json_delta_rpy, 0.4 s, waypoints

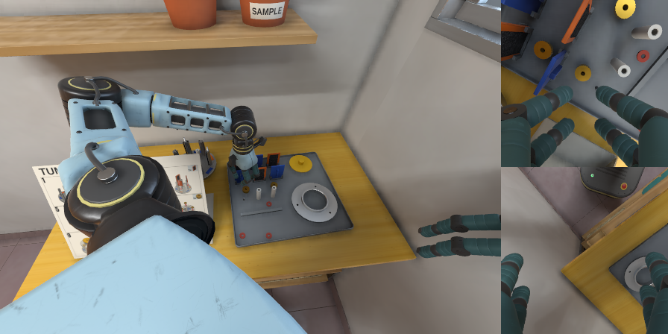R 402 -98 1161, 0 0 -100, -29 96 0, 112, tips 19 -66 131, 19 66 131, -19 66 131, -19 -66 131. L 350 385 935, -1 2 -100, 1 -100 -2, 21, tips 19 18 131, 19 -19 131, -19 -18 131, -19 18 131. Base. Head 49 50. Camera 103 60 1469, 42 49 -77, 76 -65 0

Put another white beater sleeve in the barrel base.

{"right": {"position": {"x": -0.1, "y": -0.4, "z": 0.1}, "rotation": {"roll": 0.0, "pitch": 0.2, "yaw": -0.5}, "index": {"index_x": 0.0, "index_y": -0.1, "index_z": 0.0}, "middle": {"middle_x": 0.0, "middle_y": -0.1, "middle_z": 0.0}}, "left": {"position": {"x": 9.6, "y": -50.3, "z": -14.0}, "rotation": {"roll": -1.0, "pitch": -0.4, "yaw": 0.0}, "grip": 0.19, "thumb": {"thumb_x": 0.0, "thumb_y": 0.1, "thumb_z": 0.0}, "index": {"index_x": 0.0, "index_y": -0.1, "index_z": -0.1}, "middle": {"middle_x": 0.0, "middle_y": -0.4, "middle_z": -0.4}, "ring": {"ring_x": 0.0, "ring_y": 0.3, "ring_z": 0.1}}, "base": {"forward": 0.1, "left": 0.3, "turn_left": 0.0}, "head": {"pan": -0.1, "tilt": 0.0}}
